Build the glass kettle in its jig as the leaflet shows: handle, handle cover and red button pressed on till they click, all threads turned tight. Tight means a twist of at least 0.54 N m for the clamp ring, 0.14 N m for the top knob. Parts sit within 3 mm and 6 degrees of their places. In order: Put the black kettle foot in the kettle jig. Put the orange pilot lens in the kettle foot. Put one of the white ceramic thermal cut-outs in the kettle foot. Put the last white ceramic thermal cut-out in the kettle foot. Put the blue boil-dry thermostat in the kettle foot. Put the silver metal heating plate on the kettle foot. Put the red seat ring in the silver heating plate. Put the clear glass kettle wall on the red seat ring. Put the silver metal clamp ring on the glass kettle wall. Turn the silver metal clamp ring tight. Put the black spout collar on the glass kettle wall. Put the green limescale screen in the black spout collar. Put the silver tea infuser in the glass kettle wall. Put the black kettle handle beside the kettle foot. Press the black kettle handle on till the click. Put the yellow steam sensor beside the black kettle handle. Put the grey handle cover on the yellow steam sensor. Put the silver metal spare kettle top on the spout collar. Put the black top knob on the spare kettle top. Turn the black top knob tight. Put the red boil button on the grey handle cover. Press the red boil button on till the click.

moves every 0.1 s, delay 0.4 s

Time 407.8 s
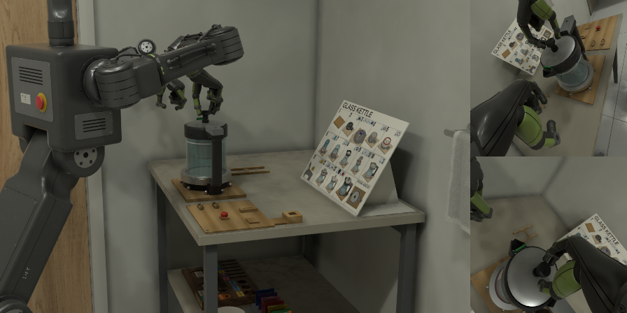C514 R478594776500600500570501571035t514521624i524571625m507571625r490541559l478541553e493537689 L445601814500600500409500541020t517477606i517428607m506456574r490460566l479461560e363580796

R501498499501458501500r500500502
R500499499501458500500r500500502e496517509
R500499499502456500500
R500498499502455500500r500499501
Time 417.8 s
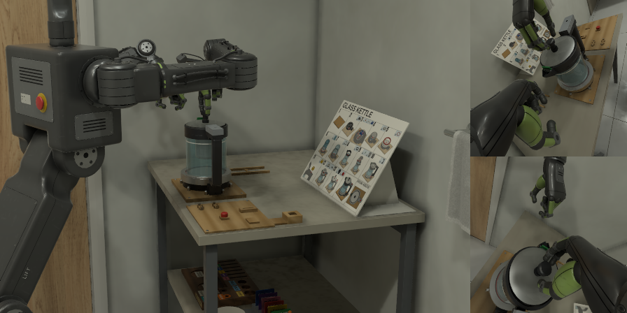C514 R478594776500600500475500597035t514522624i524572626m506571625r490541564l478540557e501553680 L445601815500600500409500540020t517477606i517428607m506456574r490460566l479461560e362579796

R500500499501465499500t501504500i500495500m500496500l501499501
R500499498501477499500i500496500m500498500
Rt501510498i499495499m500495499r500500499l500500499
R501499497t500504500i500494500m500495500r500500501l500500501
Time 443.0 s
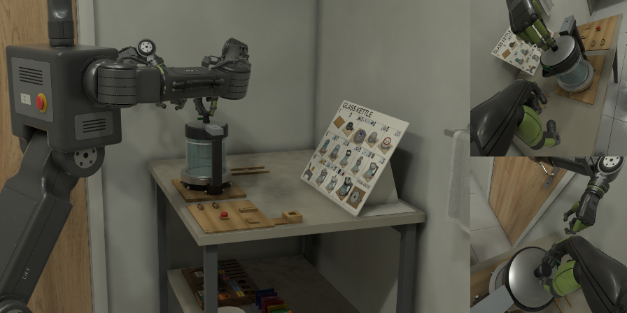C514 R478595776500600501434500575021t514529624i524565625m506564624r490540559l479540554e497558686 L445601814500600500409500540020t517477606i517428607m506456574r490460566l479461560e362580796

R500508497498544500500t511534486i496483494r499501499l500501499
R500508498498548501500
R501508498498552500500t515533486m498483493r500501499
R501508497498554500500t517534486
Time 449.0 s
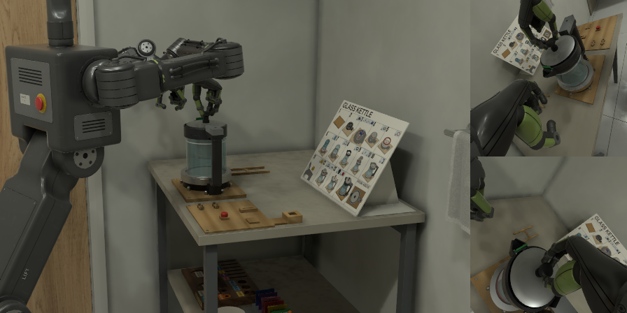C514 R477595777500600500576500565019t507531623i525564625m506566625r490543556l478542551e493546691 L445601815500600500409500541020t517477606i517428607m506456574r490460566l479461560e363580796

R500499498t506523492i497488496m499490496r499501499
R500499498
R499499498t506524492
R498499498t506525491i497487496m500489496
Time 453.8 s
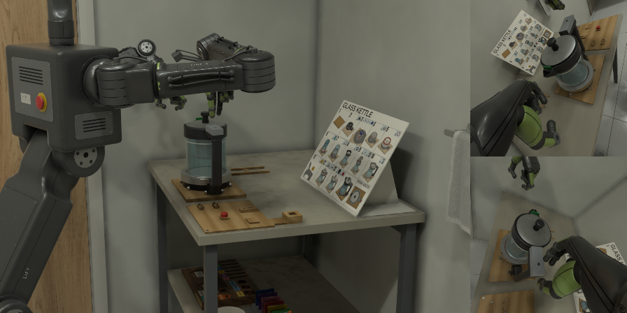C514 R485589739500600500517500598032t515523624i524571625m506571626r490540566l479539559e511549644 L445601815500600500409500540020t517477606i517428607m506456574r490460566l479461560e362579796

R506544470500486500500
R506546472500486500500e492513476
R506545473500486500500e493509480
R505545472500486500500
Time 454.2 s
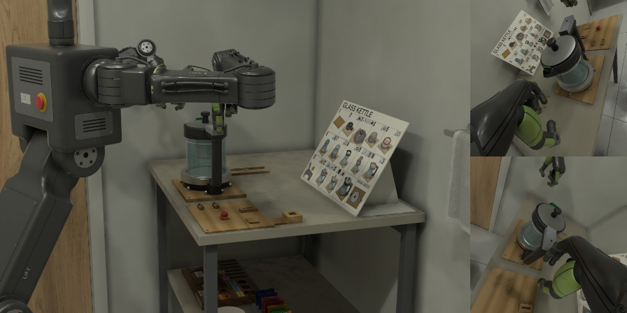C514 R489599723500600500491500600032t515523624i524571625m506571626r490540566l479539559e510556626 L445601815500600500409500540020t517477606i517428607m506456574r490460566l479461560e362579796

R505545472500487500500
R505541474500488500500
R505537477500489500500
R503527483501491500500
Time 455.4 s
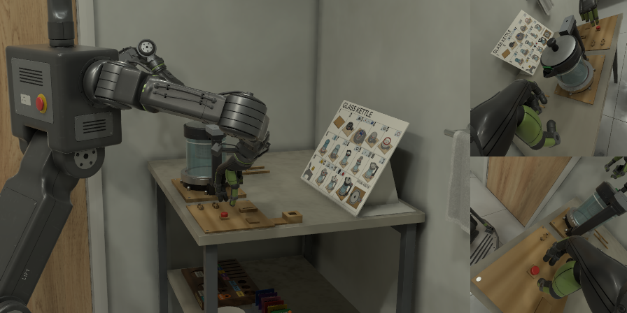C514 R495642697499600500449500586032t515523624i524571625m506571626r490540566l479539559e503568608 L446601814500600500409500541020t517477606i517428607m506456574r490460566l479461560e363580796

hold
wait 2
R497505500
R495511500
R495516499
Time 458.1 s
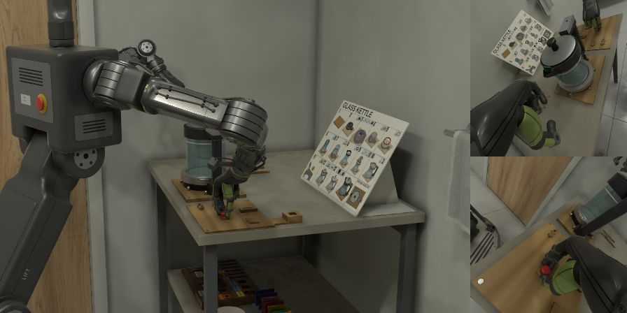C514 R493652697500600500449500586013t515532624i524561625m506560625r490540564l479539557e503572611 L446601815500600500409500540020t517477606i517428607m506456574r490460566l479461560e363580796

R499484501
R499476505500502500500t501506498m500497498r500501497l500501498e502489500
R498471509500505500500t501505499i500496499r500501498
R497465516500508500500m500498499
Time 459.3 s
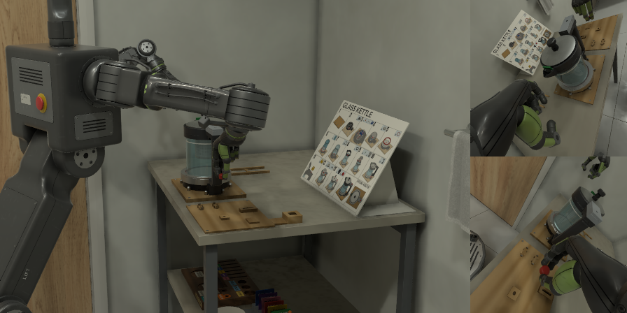C514 R492625710500600500466500594013t515531624i524560625m507560625r490542557l478541552e506564614 L446601815500600500409500540020t517477606i517428607m506456574r490460566l479461560e363580796

R494464530499515501500
R494472535500516500500
R494486537500517500500
R494496537500517500500
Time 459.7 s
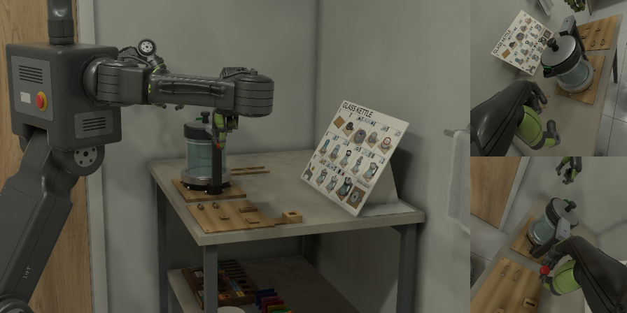C514 R490605721500600501483499599013t515531624i524560625m507560625r490542557l478541552e509557623 L446601815500600500409500540020t517477606i517428607m506456574r490460566l479461560e362579796

R494502533501516500500t501507499i499496499
R495505523501512500500m499497499l500500499
R497506512500507500500t502508498i499495498
R499504504r500501499
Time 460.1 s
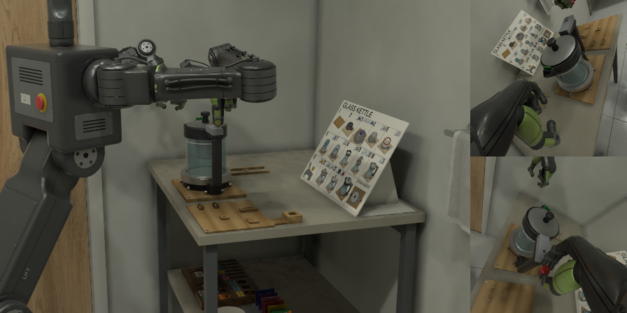C514 R488594736499600500506500600013t515531624i524560625m507560625r490542557l478541552e511552640 L445601815500600500409500540020t517477606i517428607m506456574r490460566l479461560e362579796

hold
R500499498501500500500
hold
R499499499t501508498
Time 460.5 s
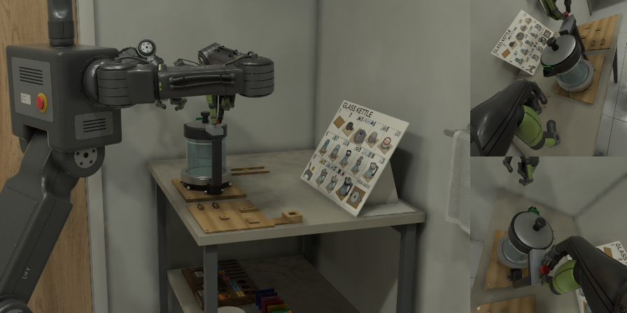C514 R486596747499600500524500597013t515532624i524560625m506560625r490542557l478541552e510552652 L445601815500600500409500541020t517477606i517428607m506456574r490460566l479461560e362579796

R499501500501500501500
R499503500502500501500
R500504499502500501500
R500504498
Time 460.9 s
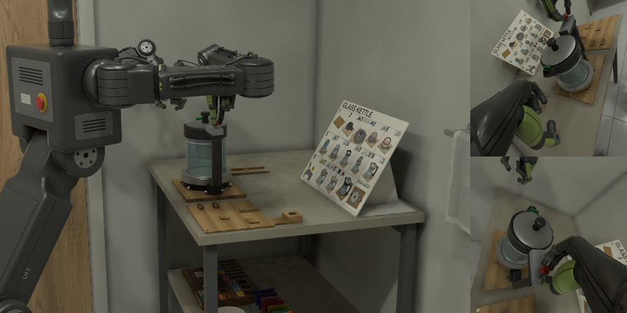C514 R486596747499600501524499597013t516532624i524560625m506559625r490543556l478541551e510552652 L445601815500600500409500540020t517477606i517428607m506456574r490460566l479461560e362579796

hold
hold
hold
hold
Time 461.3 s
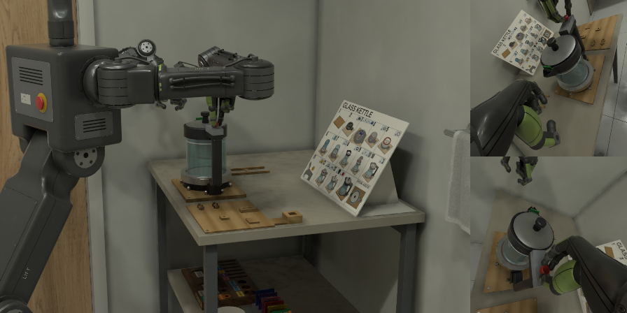C514 R486598748498600503524498597013t515532624i524560625m506559625r490543556l478541551e511554652 L445601815500600500409500540020t517477606i517428607m506456574r490460566l479461560e362579796

hold
R500500498
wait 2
R500501498e500498500
Rt500506498i499495499
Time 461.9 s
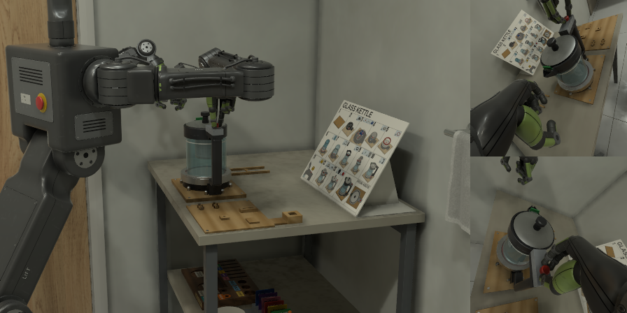C514 R486598747498600503524498597013t515532624i524561625m506559625r490543556l478541551e511554651 L445601815500600500409500540020t517477606i517428607m506456574r490460566l479461560e362579796

R500502499t500502500i500498500m500499500
Rt500499500i500501500m500501500
Rt500497500i500503500m500504500
Rt500494500i500505500m500506500
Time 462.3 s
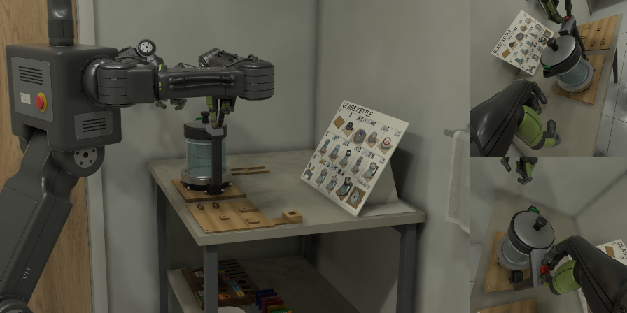C514 R486598747498600503524498597012t516533624i524561625m506559625r490543556l478541551e511554651 L445601815500600500409500541020t517477606i517428607m506456574r490460566l479461560e362579796

Rt499492500i500506500m500509500r500498503l500499501
Rt499491501i500504500m500508500r500499503l501498505
Rt499491501i499503500m501507500r500498507l501499504
R499500498t499492501i499502500m501503500r500500504l501499503
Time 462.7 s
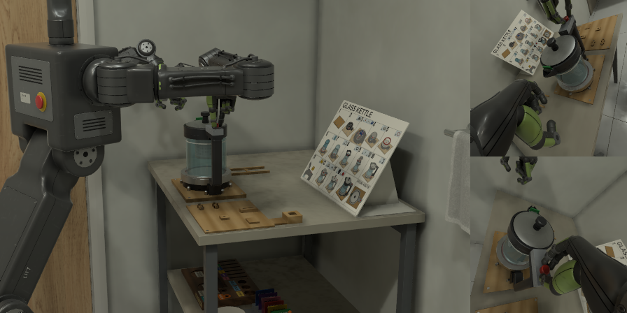C514 R486598747498600503524498597015t516532624i524563625m506561625r490543556l478541551e511553651 L445601815500600500409500540020t517477606i517428607m506456574r490460566l479461560e362579796

R499493498t499491501i500501500m500499500r500500504l500500502
R500487500500500499500m500497500r500500502
R502488508499500498500t500500501i500499500r500500502l500500502
R502495515498500498500t500504500r500500502
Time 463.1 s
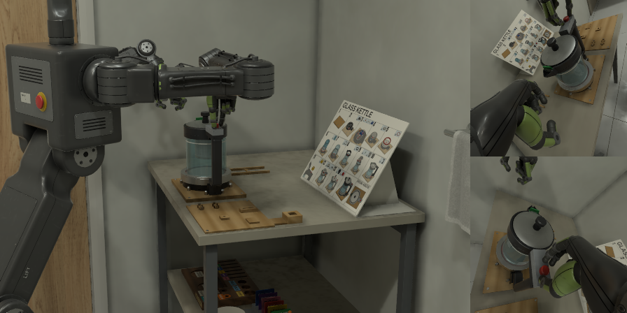C514 R486598748498600503524497597026t516528623i524568625m506570625r490541561l478540555e511553651 L445601815500600500409500541020t517477606i517428607m506456574r490460566l479461560e362579796

R501503512498499499500t500505500r500500502l501500502
R500507506r500499501
R500509500r500499501
R501513499t501505499l500500501
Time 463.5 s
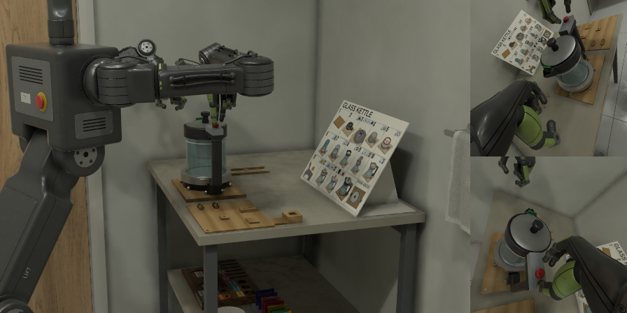C514 R487595750499600502524499597032t515521625i524568625m506568625r490541564l478539557e510551653 L445601814500600500409500541020t517477606i517428607m506456574r490460566l479461560e362579796

R501516499t502507499
R500519499
Rt502508500
Rt503509500
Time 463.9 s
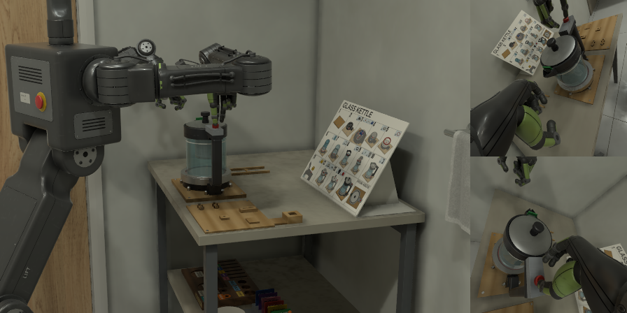C514 R487596752500600500524500597032t514521625i523568625m506568625r490540566l479539559e510552657 L445601814500600500409500541020t517477606i517428607m506456574r490460566l479461560e362579796

R502519500t504510500
hold
R502517499t504511500
R502510499t505512500
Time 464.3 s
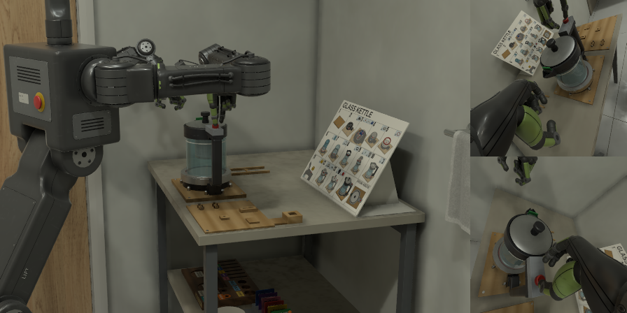C514 R487597752500600500524500597031t513522624i523568625m506568625r490540566l478539559e509552658 L445601814500600500409500541020t517477606i517428607m506456574r490460566l479461560e363579796

R502502500501501500500t505512500
R501492500t505512499e500492497
R500483498e500490496
R498482488t502510498e502494487
R496488474t498496500e503495478
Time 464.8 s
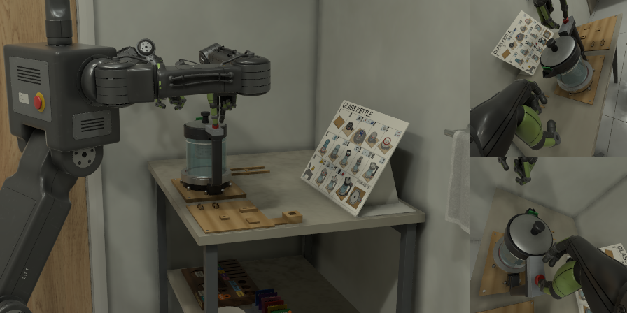C514 R487596752500600499524501597030t514523625i523568625m506568625r490540566l478539559e509552658 L445601814500600500409500541020t517477606i517428607m506456574r490460566l479461560e363579796

R497493460t497492500e504499466
R498496450e503501456
R498496445
R497497444t499498500
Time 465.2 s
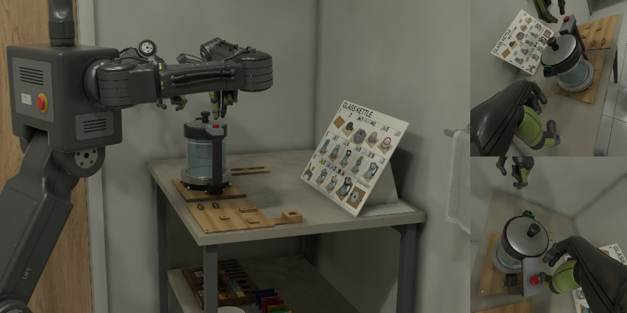C514 R487592751500600500524500597018t518534624i523568625m506568625r490540566l478539559e510549656 L446601815500600500409500540020t517477606i517428607m506456574r490460566l479461560e362580796

R497497448
R497497454
R497497465
R498498477
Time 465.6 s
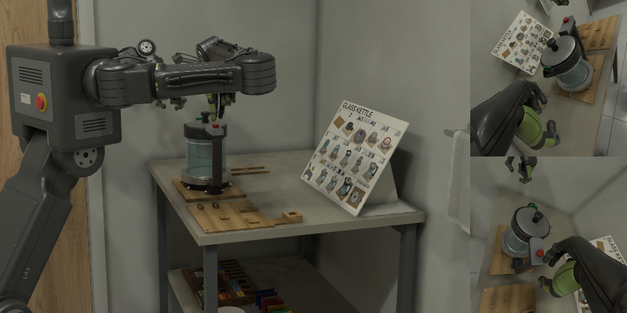C514 R486590732500600501524499597026t516527624i523568625m506568625r490540566l478539559e511548638 L445601815500600500409500540020t517477606i517428607m506456574r490460566l479461560e362579796

R499499489
hold
R499499500
hold
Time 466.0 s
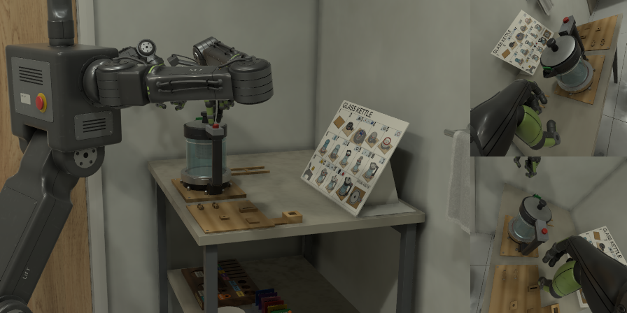C514 R485589712500600501524499597027t515526624i523568625m506568625r490540566l478539559e507550618 L445601814500600500409500540020t517477606i517428607m506456574r490460566l479461560e362579796

hold
hold
hold
hold
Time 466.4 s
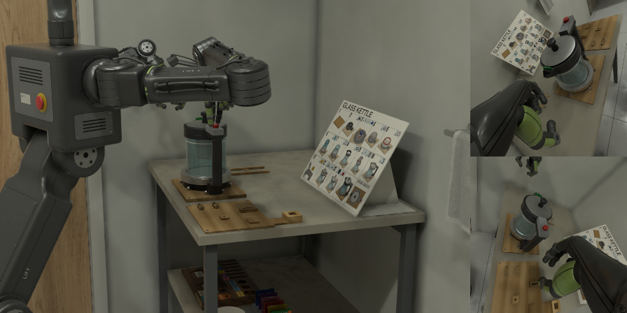C514 R485589710500600500524500597027t515526624i523568625m506568625r490540566l478539559e506550615 L446601815500600500409500541020t517477606i517428607m506456574r490460566l479461560e363579796

hold
Lt500501501i500499502
Lt500505509i498493511
Lt501517517i498480517
Lt501528516i498473514
Lt498529508i500478506
Lt499518501i501486499
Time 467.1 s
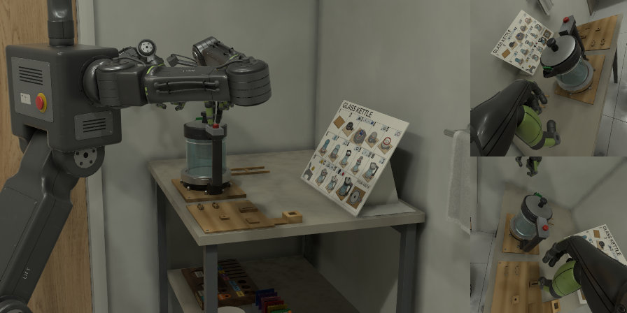C514 R485589710500600500524500597027t515526624i523568625m506568625r490540566l478539559e506550615 L445601815500600500409500540021t517478607i517427609m506456574r490460566l479461560e362579796

Lt498508499
Lt499503499
hold
hold
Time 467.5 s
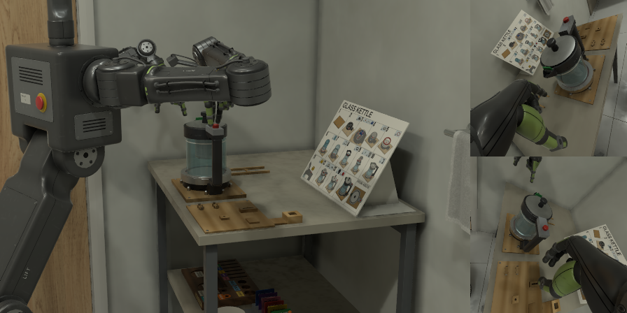C514 R485589710500600500524500597027t515526624i523568625m506568625r490540566l478539559e506550615 L445601815500600500409500540065t517507624i515398625m506456574r490460566l479461560e362579796

L504497498498498501500
L511493496494496502500
R499499499 L519491493490493503500
L526490491488491503500
L528494490487490504500
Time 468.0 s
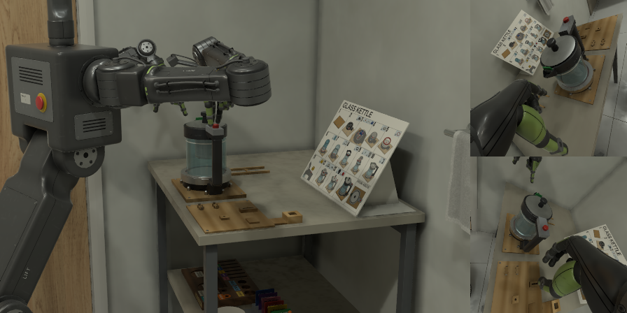C514 R485589710500600500524500597027t515526624i523568625m506568625r490540566l478539559e506550615 L446601815500600500409500541070t515512623i515397625m506456574r490460566l479461560e362579796

L526500491487491504500
L519510493490493503500
L510521496495495501500
L505534498497497500500
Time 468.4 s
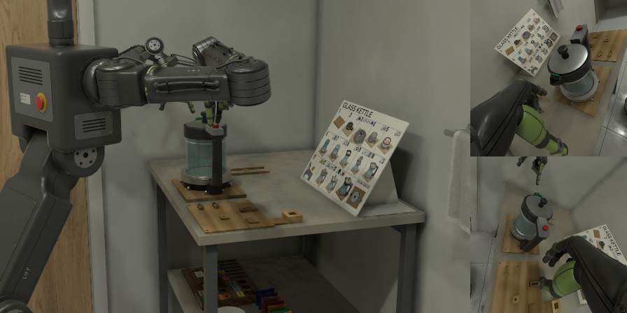C514 R485589710500600500524500597027t515526624i523568625m506568625r490540566l478539559e506550615 L453598812497599486405501532071t515512623i515397625m506456574r490460566l479461560e372577795

L504544498498498500500
L505550497498498500500
L505551498497498500500
L505551498497498501500
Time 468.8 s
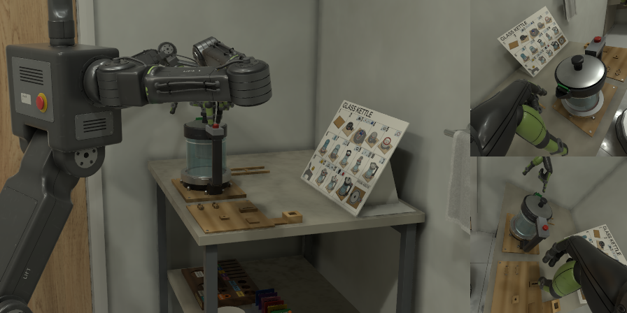C514 R485589710499600500524500597027t515526624i523568625m506568625r490540566l478539559e506550615 L462602808494596471402500522071t515512623i515397624m506456574r490460566l479461560e380578793

L505550498498498501500
L503542495498498500500
L501532493
L500520491499499500500
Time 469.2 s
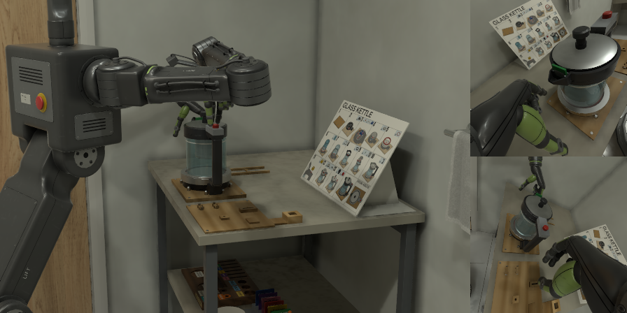C514 R485589710500600500524500597027t515526624i523568625m506568625r490540566l478539559e506550615 L464623807494594467402501519071t515512623i515396624m506456574r490460566l479461560e382586789

L499509488
L498502490
L497499495
hold
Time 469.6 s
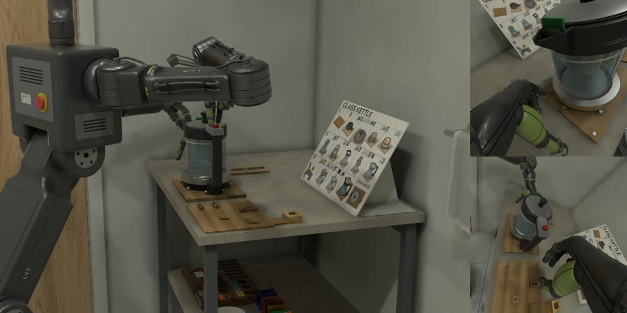C514 R485589710500600500524500597027t515526624i523568625m506568625r490540566l478539559e506550615 L466642806494593463401500516071t515512623i515396624m506456574r490460566l479461560e387591784

hold
hold
hold
hold
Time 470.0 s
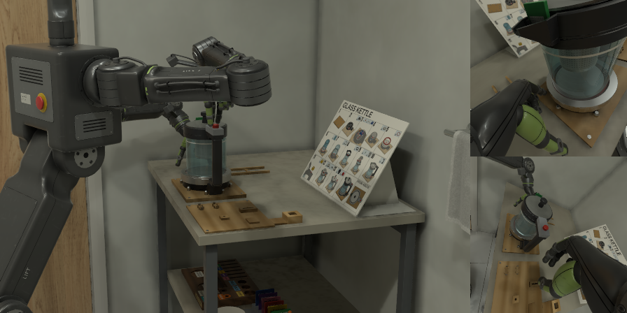C514 R485589709500600500524500597027t515526624i523568625m506568625r490540566l478539559e506550615 L466644802494593463401500516071t515512623i515396624m506456574r490460566l479461560e384594784

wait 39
L499499499
L499499497
L498499495
L498499496
hold
L499499498
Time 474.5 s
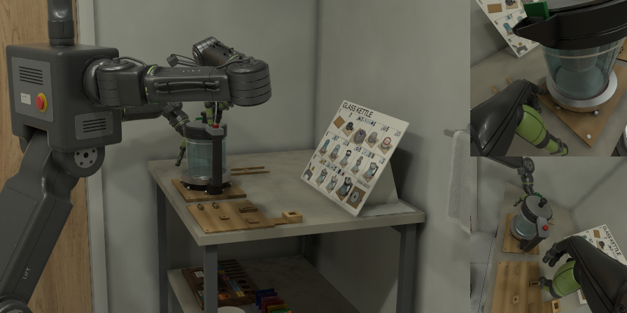C514 R485589710500600500524500597027t515526624i523568625m506568625r490540566l478539559e506550615 L466644802494593463401500516071t515512623i515396624m506456574r490460566l479461560e384594784

hold
Le499498502
L498499498
hold
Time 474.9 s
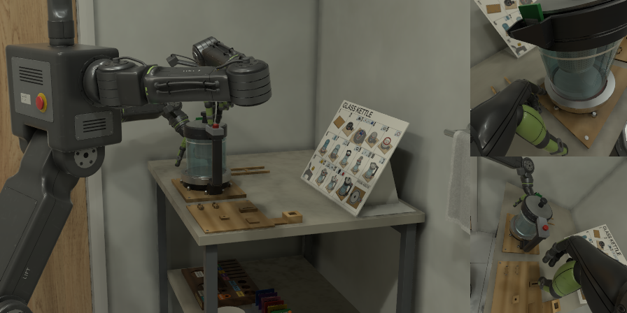C514 R485589710500600500524500597027t515526624i523568625m506568625r490540566l478539559e506550615 L466644801494593463401500516071t515512623i515396624m506456574r490460566l479461560e383595784

hold
hold
L499499498i501498499
hold
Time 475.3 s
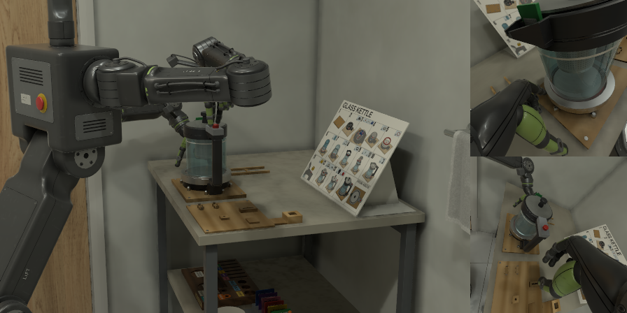C514 R485589710500600500524500597027t515526624i523568625m506568625r490540566l478539559e506550615 L466644800494593463401500515071t515512623i515396624m506456574r490460566l479461560e382595784

L498499498
L498499498i501496499
L498499497
hold
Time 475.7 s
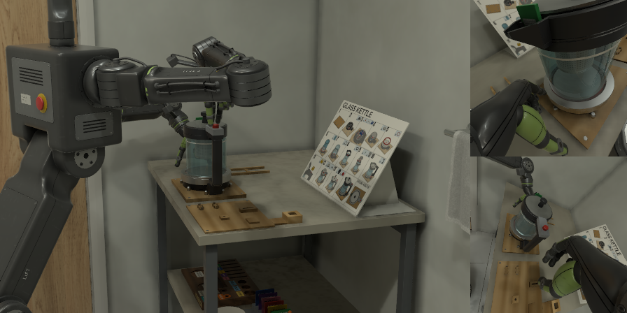C514 R485589710500600500524500597027t515526624i523568625m506568625r490540566l478539559e506550615 L466644800495593463401500515071t515512623i515396624m506456574r490460566l479461560e382595784

Li502497499
hold
Li503498500
hold
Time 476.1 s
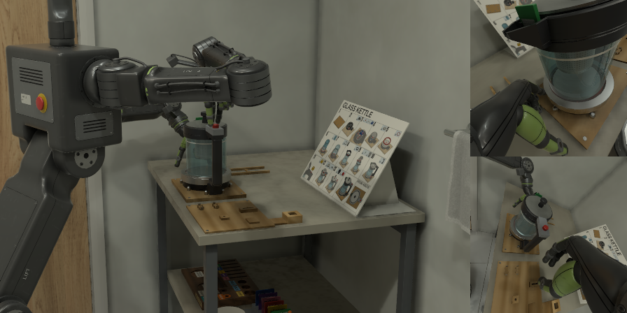C514 R485589710500600500524500597027t515526624i523568625m506568625r490540566l478539559e506550615 L466644800495593463401500515072t515512623i514395624m506456574r490460566l479461560e381596784

Li503499500
Li503499500
hold
Li503500500
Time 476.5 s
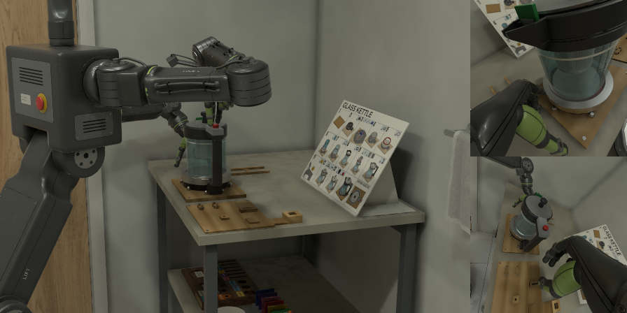C514 R485589710500600500524500597027t515526624i523568625m506568625r490540566l478539559e506550615 L466644800495593463401500515072t515512623i514394623m506456574r490460566l479461560e381596784

hold
hold
hold
Li503500501
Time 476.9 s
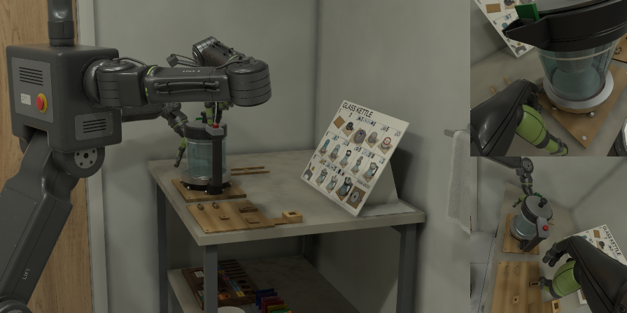C514 R485589710500600500524500597027t515526624i523568625m506568625r490540566l478539559e506550615 L466644800495593463401500515072t515512623i515393623m506456574r490460566l479461560e381596784

hold
hold
hold
Li504501501
hold
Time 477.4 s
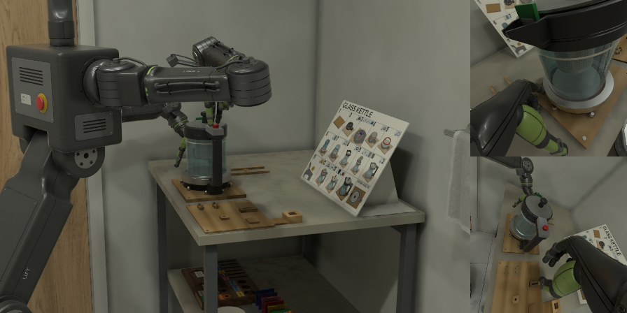C514 R485589710500600500524500597027t515526624i523568625m506568625r490540566l478539559e506550615 L466644800495593463401500515072t515512623i515394623m506456574r490460566l479461560e381596784

hold
hold
Li502501500
hold
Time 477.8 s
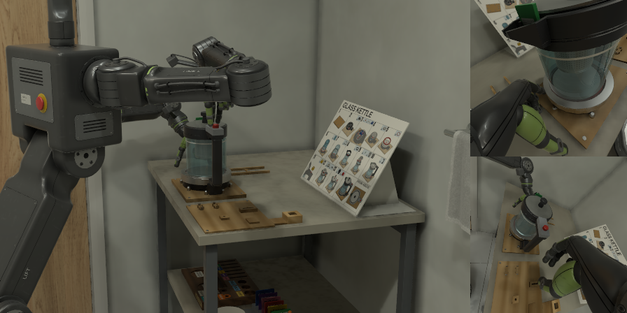C514 R485589710500600500524500597027t515526624i523568625m506568625r490540566l478539559e506550615 L466644800495593463401500515072t515512623i515394624m506456574r490460566l479461560e381596784

hold
Li501501500
hold
hold
Li501503501
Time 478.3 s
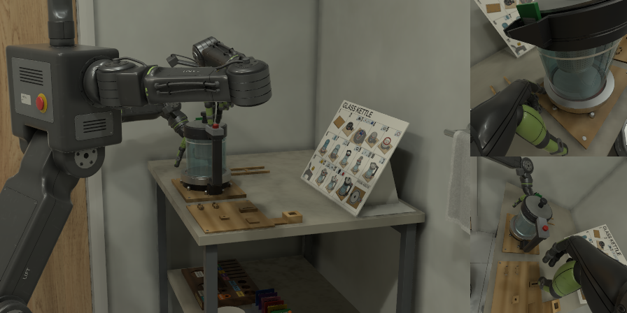C514 R485589710500600500524500597027t515526624i523568625m506568625r490540566l478539559e506550615 L466644800495593463401500515072t515512623i516394624m506456574r490460566l479461560e381596784

Li502504502
Li502506502
Li502508502
Li502508502
Li501507502
Li501507502
Li501507502
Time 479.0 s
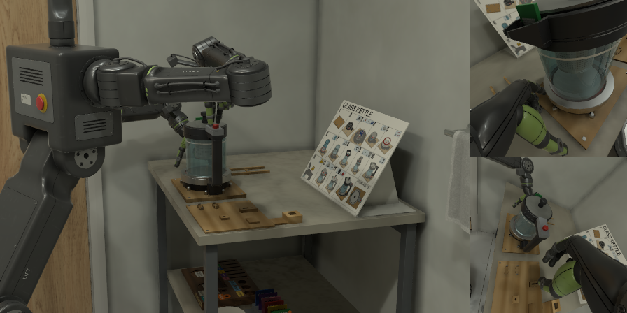C514 R485589710500600500524500597027t515526624i523568625m506568625r490540566l478539559e506550615 L466644800495593463401500515071t515512623i516396624m506456574r490460566l479461560e381596784

Li501507502
Li501507502
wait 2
Li502504501
Li502503500
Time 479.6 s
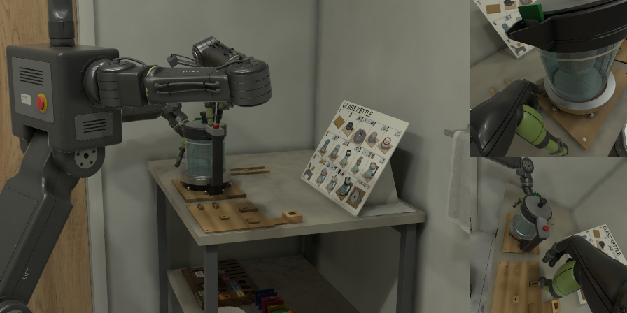C514 R485589710499600500524500597027t515526624i523568625m506568625r490540566l478539559e506550615 L466644800495593463401500515068t515512623i515402626m506456574r490460566l479461560e381596784

Li502502500
Li502501500
hold
hold
hold
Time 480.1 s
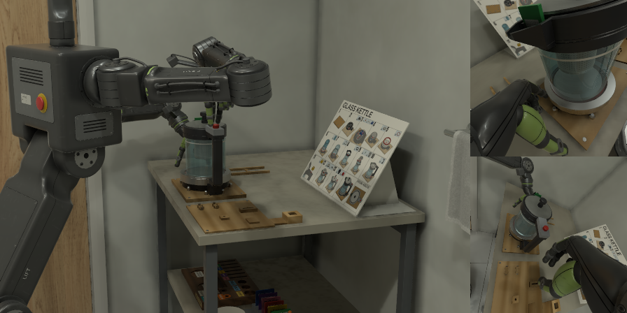C514 R485589710500600500524500597027t515526624i523568625m506568625r490540566l478539559e506550615 L466644800495593463401501515067t515512623i515404626m506456574r490460566l479461560e381596784

L499499498i501502501
L499499497
L498499497
L498499497
Li502502500
Li503501500
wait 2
